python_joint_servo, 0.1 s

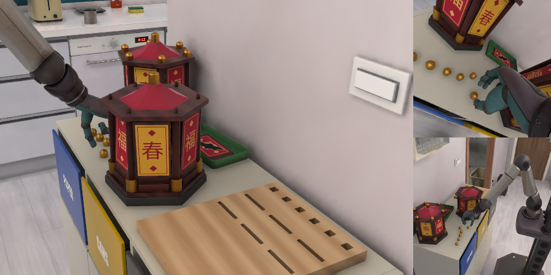R joints -27 28 6 114 -74 24 101, 499 210 945, 0 0 -100, 100 -7 0, 33, tips 15 23 124, 23 70 125, 6 71 125, -10 40 66, -21 39 60. Torso joints 699. Base. Camera 155 -830 1450, 48 77 -42, 85 -52 2
arm.servo_j([-0.469, 0.481, 0.106, 1.982, -1.287, 0.424, 1.768])
arm.gripper.move(0.033)
arm.move_thumb(0.015, 0.023, 0.124)
arm.move_index(0.023, 0.070, 0.125)
arm.move_middle(0.006, 0.071, 0.125)
arm.move_ring(-0.010, 0.040, 0.066)
arm.move_little(-0.021, 0.039, 0.060)
torso.move(0.699)
base.move(0.000, 0.000, 0.000)

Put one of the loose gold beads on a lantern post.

arm.servo_j([-0.508, 0.531, 0.060, 1.986, -1.393, 0.395, 1.893])
arm.move_index(0.023, 0.071, 0.125)
arm.move_little(-0.021, 0.039, 0.059)
